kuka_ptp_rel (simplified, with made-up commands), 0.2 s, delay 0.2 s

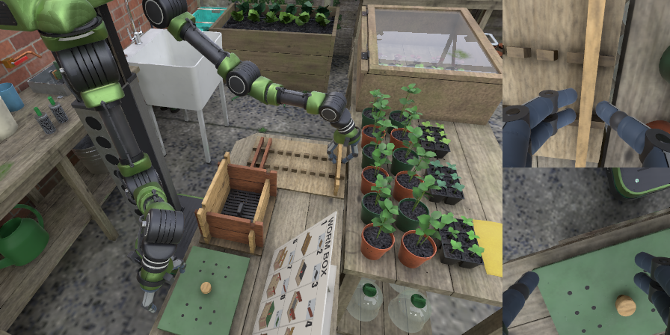R joints 44 13 110 -33 -103 -139, 359 -570 88, -9 9 -99, 19 98 7, 99, tips 0 -59 145, 12 58 147, -12 58 147. L joints -15 51 42 -11 -58 -162, 777 45 67, -6 1 -100, 100 0 -6, 19, tips 0 19 145, 12 -18 147, -12 -18 146. Torso joints 638. Base. Camera 697 -822 864, -21 67 -71, 97 26 -4

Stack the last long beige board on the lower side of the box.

L: GRIP(7.3)
L: SET_thumb({thumb_x 0.0, thumb_y -2.6, thumb_z 0.0})
L: SET_index({index_x 0.0, index_y 2.9, index_z 0.1})
L: SET_middle({middle_x 0.0, middle_y 2.3, middle_z 0.0})
